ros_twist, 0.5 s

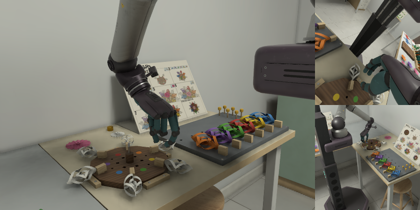R 387 165 88, 0 0 -100, -97 -25 0, 25, tips 15 27 124, 24 66 125, 7 67 125, -10 40 65, -22 39 59. Base. Camera -92 581 339, 74 -62 -24, -65 -76 -3

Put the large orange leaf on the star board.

twist: {linear: {x: -0.050, y: -0.177, z: 0.000}, angular: {x: -0.01, y: 0.00, z: -1.64}}
gripper: {position: 0.024}
thumb: {thumb_x: 0.000, thumb_y: 0.000, thumb_z: 0.000}
index: {index_x: 0.000, index_y: 0.000, index_z: 0.000}
middle: {middle_x: 0.000, middle_y: 0.000, middle_z: 0.000}
ring: {ring_x: 0.000, ring_y: 0.000, ring_z: 0.000}
little: {little_x: 0.000, little_y: 0.000, little_z: 0.000}
cmd_vel: {linear: {x: 0.000, y: 0.000}, angular: {z: 0.000}}
